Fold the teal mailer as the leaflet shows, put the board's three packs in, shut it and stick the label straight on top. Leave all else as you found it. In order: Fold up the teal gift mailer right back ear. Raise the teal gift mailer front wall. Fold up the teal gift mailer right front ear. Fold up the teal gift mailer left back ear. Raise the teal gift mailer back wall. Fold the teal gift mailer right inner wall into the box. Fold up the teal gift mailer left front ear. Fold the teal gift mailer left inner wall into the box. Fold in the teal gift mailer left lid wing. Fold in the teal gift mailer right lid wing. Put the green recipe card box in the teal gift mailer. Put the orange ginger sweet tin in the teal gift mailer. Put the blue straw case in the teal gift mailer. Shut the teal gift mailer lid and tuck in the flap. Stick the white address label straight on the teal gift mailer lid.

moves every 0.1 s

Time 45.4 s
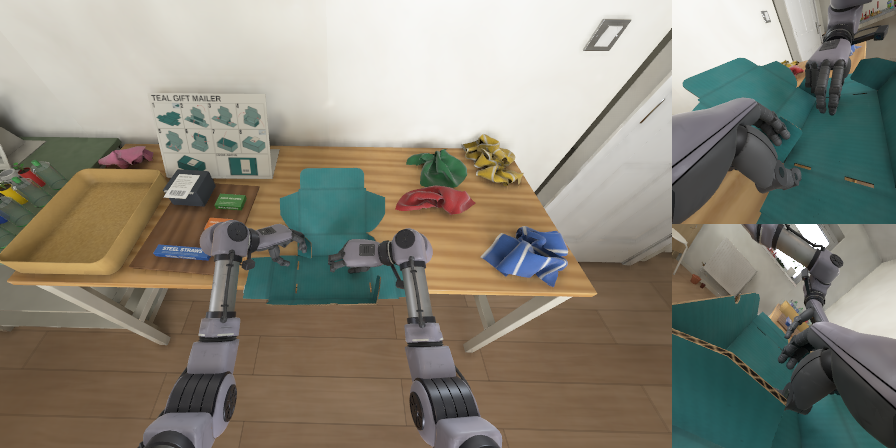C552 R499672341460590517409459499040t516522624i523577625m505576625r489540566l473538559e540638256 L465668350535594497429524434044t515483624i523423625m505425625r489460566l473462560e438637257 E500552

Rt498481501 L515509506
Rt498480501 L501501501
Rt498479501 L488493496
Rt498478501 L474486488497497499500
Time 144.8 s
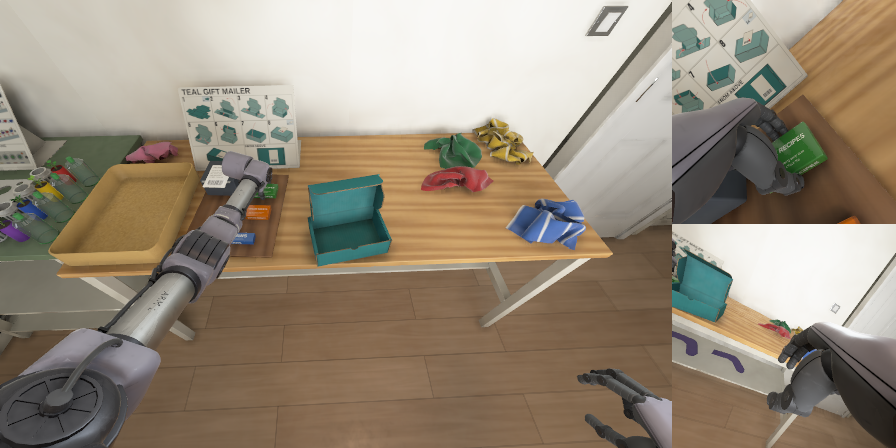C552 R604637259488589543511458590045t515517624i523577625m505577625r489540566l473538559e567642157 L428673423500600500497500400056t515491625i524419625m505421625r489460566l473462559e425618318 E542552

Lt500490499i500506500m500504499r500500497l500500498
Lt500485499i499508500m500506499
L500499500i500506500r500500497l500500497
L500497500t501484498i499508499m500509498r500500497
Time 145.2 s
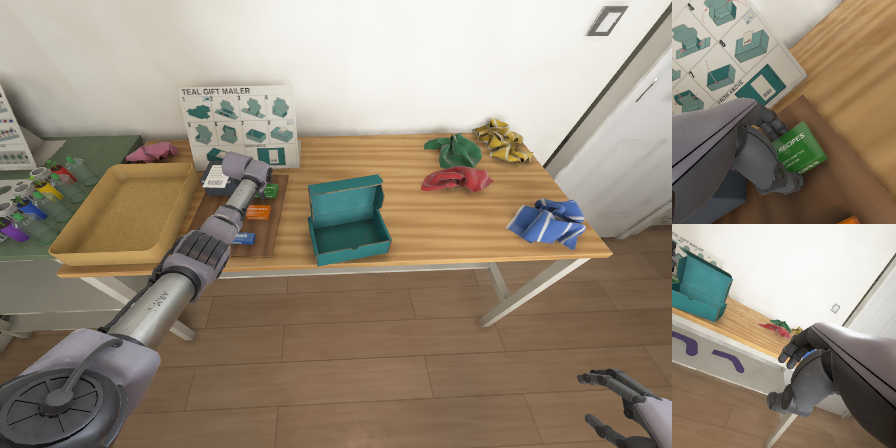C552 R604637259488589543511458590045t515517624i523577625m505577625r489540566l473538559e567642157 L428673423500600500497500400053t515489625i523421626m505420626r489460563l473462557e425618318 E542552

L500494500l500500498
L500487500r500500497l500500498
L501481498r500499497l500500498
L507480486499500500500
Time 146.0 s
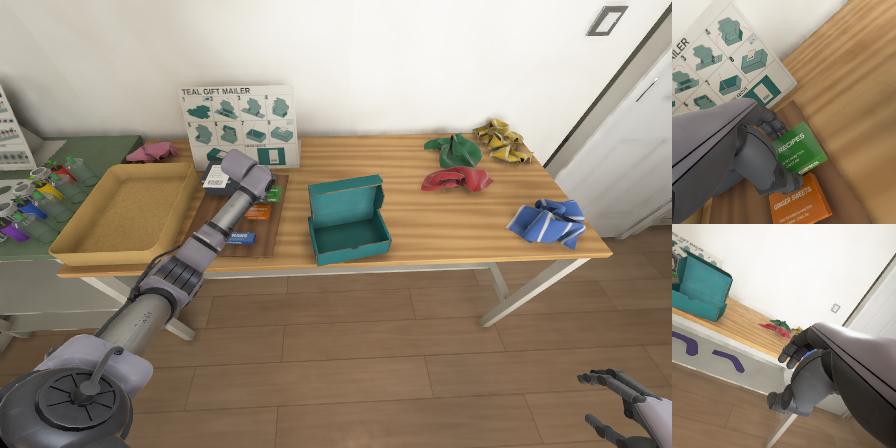C552 R604637259488589543511458590045t515517624i523577625m505577625r489540566l473538559e567642157 L436662405499600498500498400053t515489624i523421625m505421625r488459557l473461553e408628306 E542552

L526493445497497500500
L526493444497497500500
L527492445498498500500
L530491446501498500500
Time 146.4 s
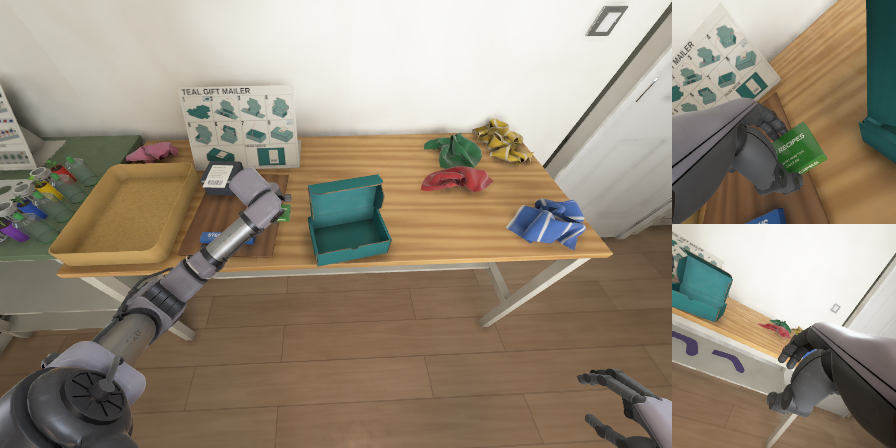C552 R604637259488589543511458590045t515517624i523577625m505577625r489540566l473538559e567642157 L446659384499600496503496400053t515489624i523421625m505421625r488458556l472460551e401635296 E542552

L533490448504497500500
L535490448506497500500
L535490448507497501500
L535489448508497501500
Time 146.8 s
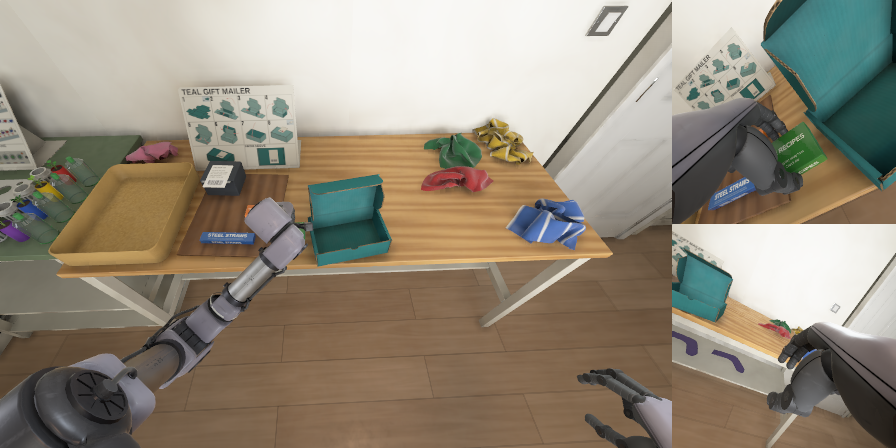C552 R604637259488589543511458590045t515517624i523577625m505577625r489540566l473538559e567642157 L462654359498600506508506400053t515489624i523421625m505421625r488458556l472460551e419651280 E542552

L537490453507497500500
L542494473503496500500
L549497494499496500500t502484499r500499500l500499500
L556499513497496500500
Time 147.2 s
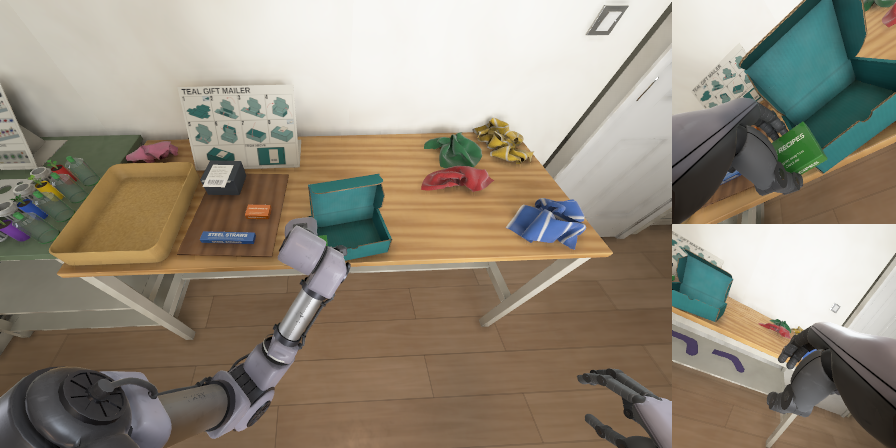C552 R604637258488589543511458590045t515517624i523577625m505577625r489540566l473538559e567642157 L480651347498599511514511402053t515489624i523421625m505421625r488457556l472460551e453655262 E542552

L556502522495496499500
L556503525494496498500
L555502525494496498500
L544501520496497499500
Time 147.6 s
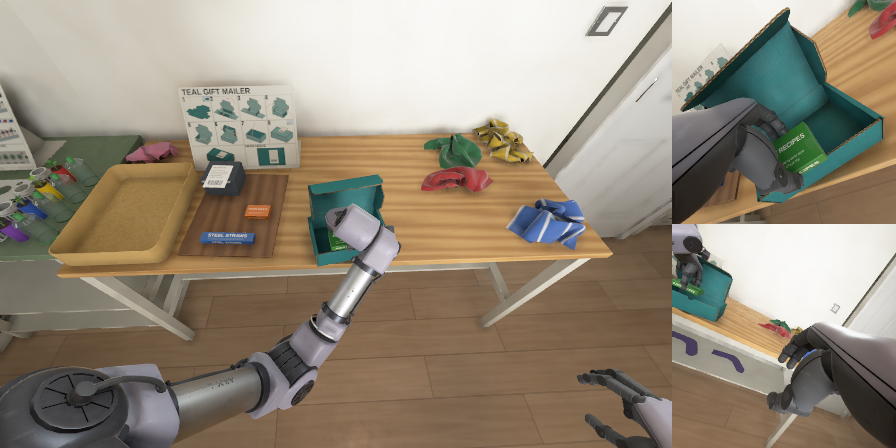C552 R604637259488589543511458590045t515517624i523577625m505577625r489540566l473538559e567642157 L504652356499600503520503402053t515489624i523421625m505421625r488457556l472460551e473645271 E542552

L532501514497498499500
L516501507
hold
hold
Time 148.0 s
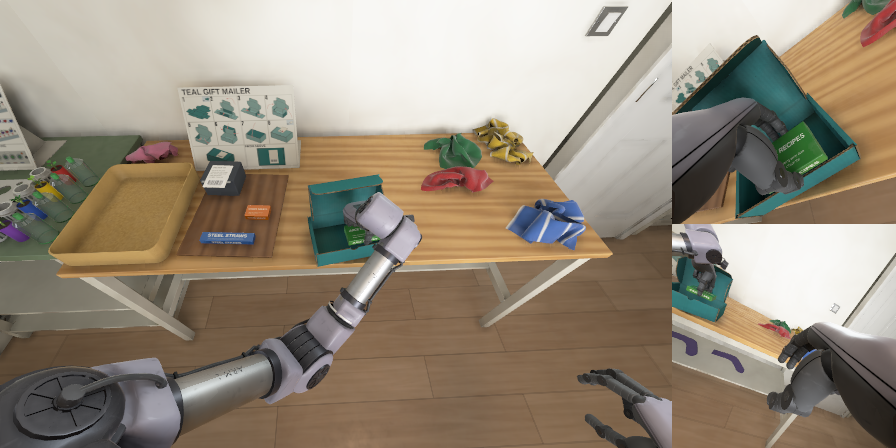C552 R604637259488589543511458590045t515517624i523577625m505577625r489540566l473538559e567642157 L513652360500600500522500402053t515489625i523421625m505421625r488457556l472460551e478640275 E542552

hold
hold
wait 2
L499500501
hold
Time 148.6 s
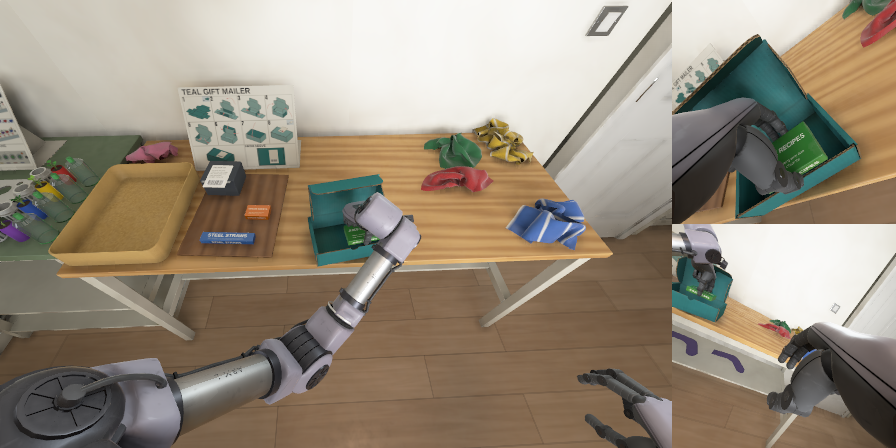C552 R604637259488589543511458590045t515517624i523577625m505577625r489540566l473538559e567642157 L513652360500600500522500402053t515489625i523421625m505421625r488457556l472460551e478640275 E542552

hold
hold
L502503507
L504507514
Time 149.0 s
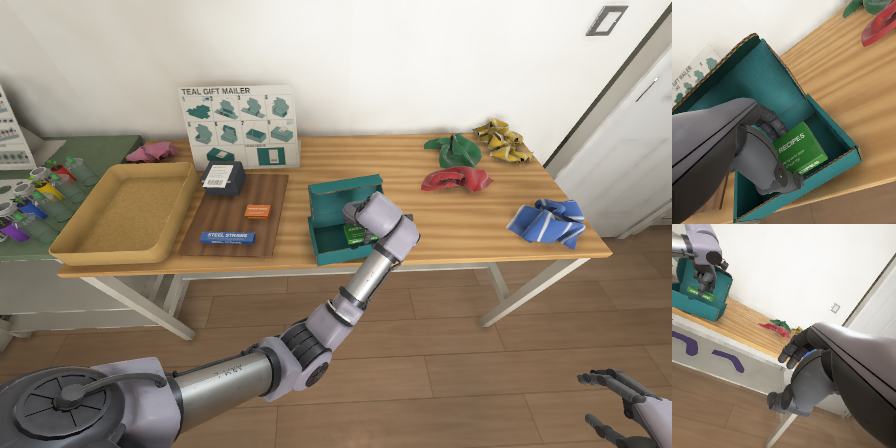C552 R604637259488589543511458590045t515517624i523577625m505577625r489540566l473538559e567642157 L513653362500600500522500402053t515489625i523421625m505421625r488457556l472460551e478639276 E542552

L504513519
L503520519
L501525514
L500527510
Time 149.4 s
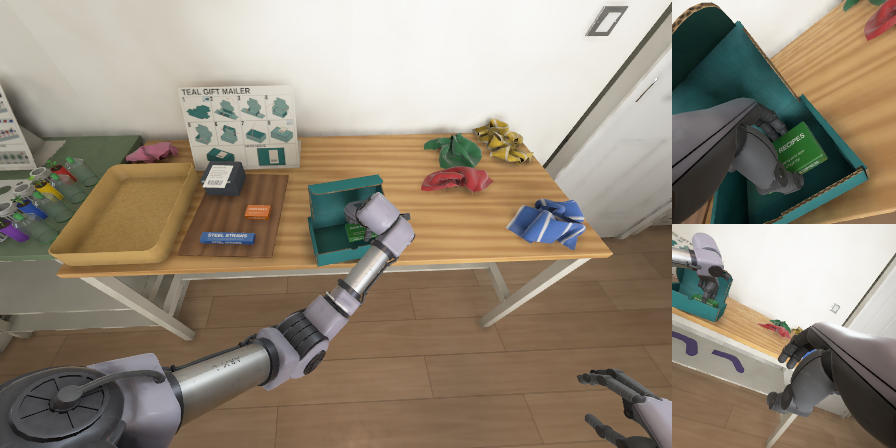C552 R604637259488589543511458590045t515517624i523577625m505577625r489540566l473538559e567642157 L514662370500600500522500402053t515489625i523421625m505421625r488457556l472460551e476638281 E542552

L500527507
L500524504
L500519502
L499514501
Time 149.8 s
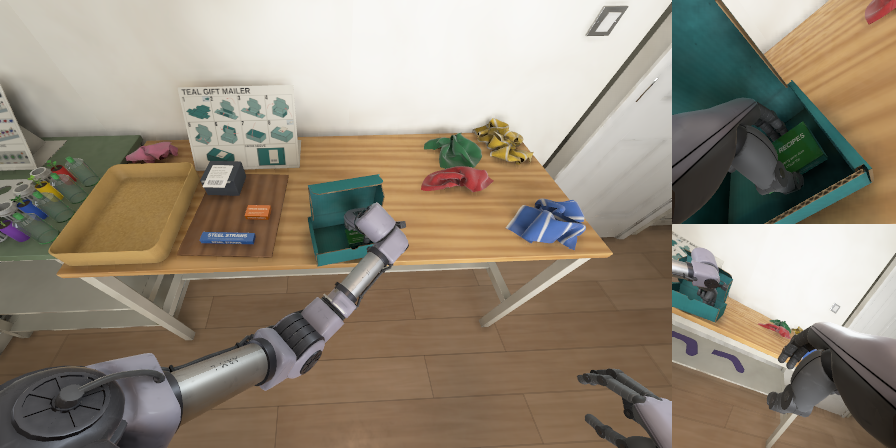C552 R604637259488589543511458590045t515517624i523577625m505577625r489540566l473538559e567642157 L514671371500600500522500402053t515489625i523421625m505421625r488457556l472460551e474639281 E542552

L499509501
L500505500
L500502500
L500501500
hold
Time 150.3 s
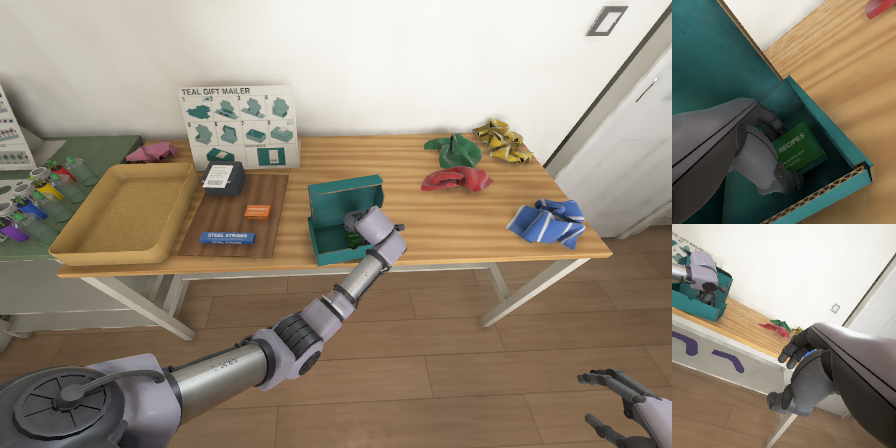C552 R604637259488589543511458590045t515517624i523577625m505577625r489540566l473538559e567642157 L514674371500600500522500402053t515490625i523421625m505421625r488457556l472460551e474640281 E542552

hold
Lt500492500i500504500m500504500
Lt500501500i500501500m500501500
Li500499500m500499500
Li500499500
Lt501500500i500498500m500498500
Lt500501500
Lt500504500i500495500m500495500
Lt500507500i501491500m500491500r500502504l500502504
Lt500508500i501489500m500489500r500501505l501503505
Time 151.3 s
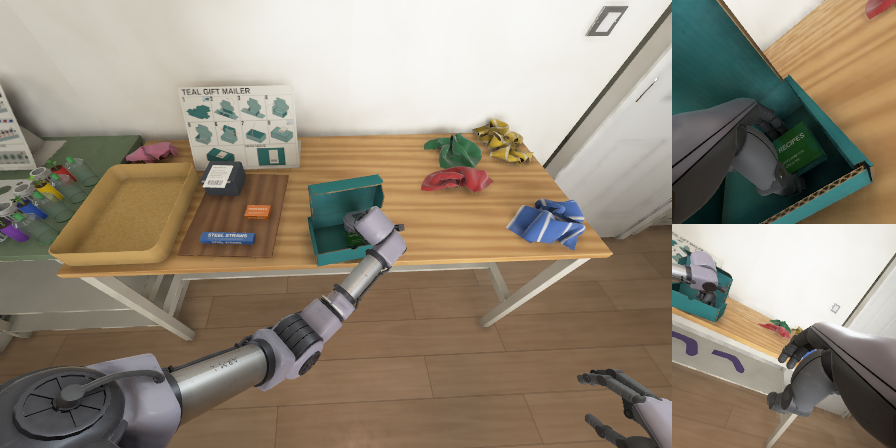C552 R604637259488589543511458590045t515517624i523577625m505577625r489540566l473538559e567642157 L514674371500600500522500402065t515495625i524415625m505415625r488457557l472460552e474640281 E542552

Lt500504500r500501505l501502506
Lr500501505l500501505
Lr500501505
L500499500r500501504
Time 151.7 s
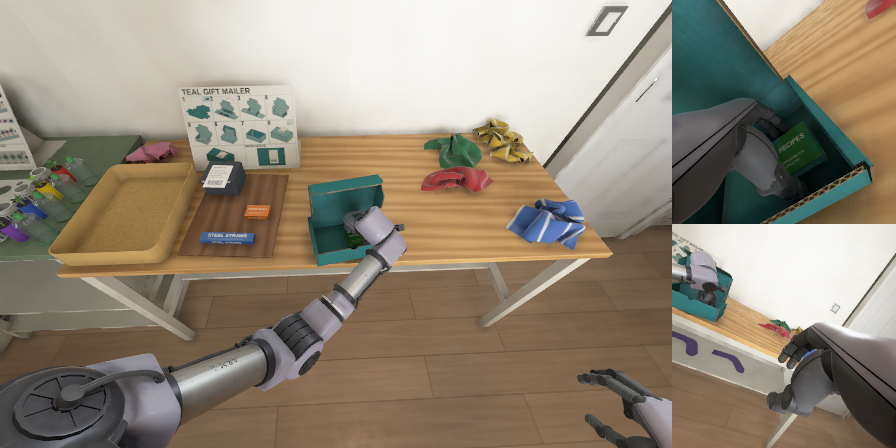C552 R604637259488589543511458590045t515517624i523577625m505577625r489540566l473538559e567642157 L514674371500600500522500402077t515499625i525408625m505408625r489459564l473462559e474640281 E542552

Lr500501502
L500497500
L500495500
L500487499
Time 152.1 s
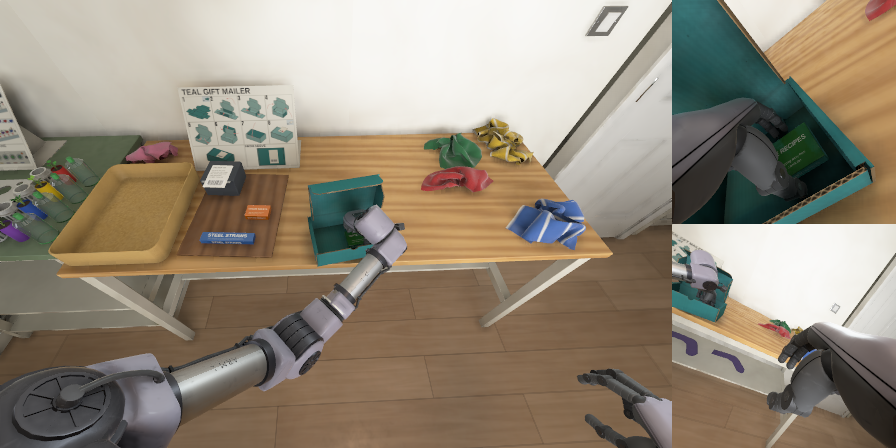C552 R604637259488589543511458590045t515517624i523577625m505577625r489540566l473538559e567642157 L514673371500600500522500402077t515499625i525408625m505408625r489460566l473462559e474640281 E542552

L500476497
L497466493500501499500
L492461487499503498500
L481464479497508497500
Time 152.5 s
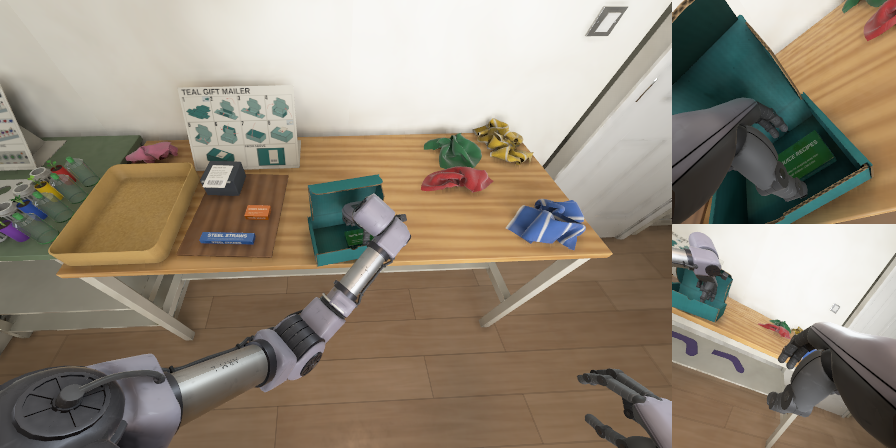C552 R604637259488589543511458590045t515517624i523577625m505577625r489540566l473538559e567642157 L513662369501600500521500402077t515499625i525408625m505408625r489460566l473462559e474640280 E542552

L468470470495514495500
L458474463493518493500
L455476462493519492500
L456476463493519491500
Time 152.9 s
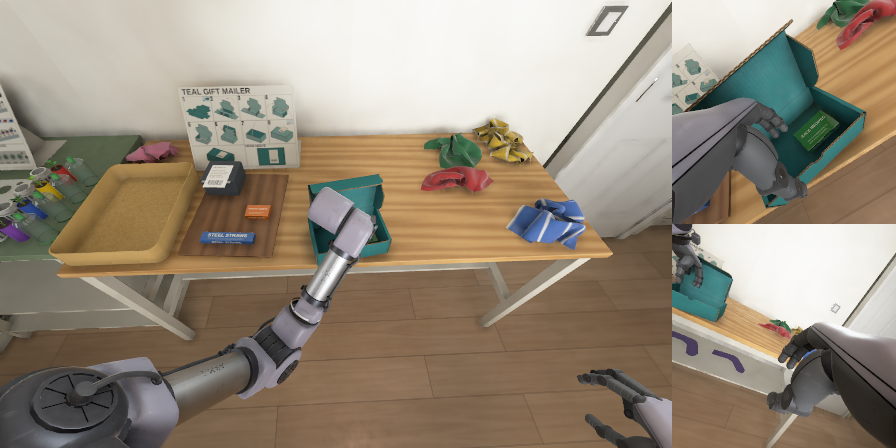C552 R604637259488589543511458590045t515517624i523577625m505577625r489540566l473538559e567642157 L497647353511599491496491400077t515499625i525408625m505407625r489460566l473462559e459648278 E542552

L457477465493519492500
L459483473492516494500
L462494489489511498500
L464504502486506500500
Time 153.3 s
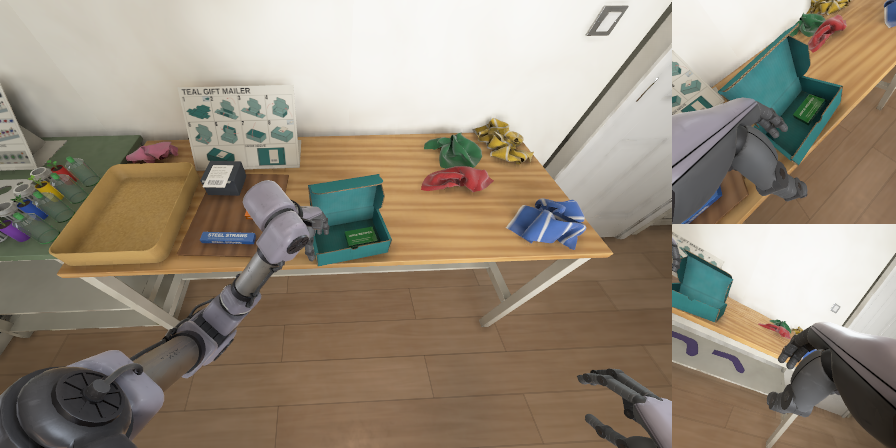C552 R604637258488589543511458590045t515517624i523577625m505577625r489540566l473538559e567642157 L480641342515596478472482406077t515499625i525408625m505407625r489460566l473462559e421646290 E542552

L461510510483503502500
L457515515480501503500
L453518521479499504500
L451519528482498505500
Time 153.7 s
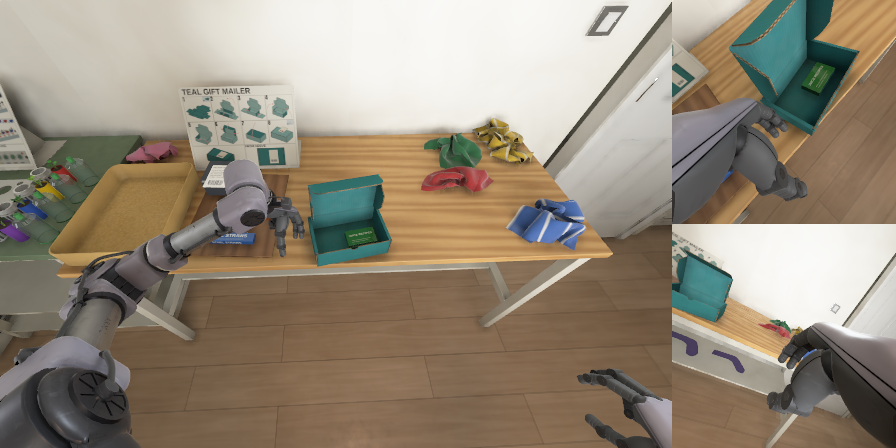C552 R604637259488589544511458590045t515517624i523577625m505577625r489540566l473538559e567642157 L461647347509587451471456415077t515499625i525408625m505407625r489460566l473462559e385616302 E542552

L454518534489497506500
L461514542503496508500
L469510548517495511500
L473509552524495513500
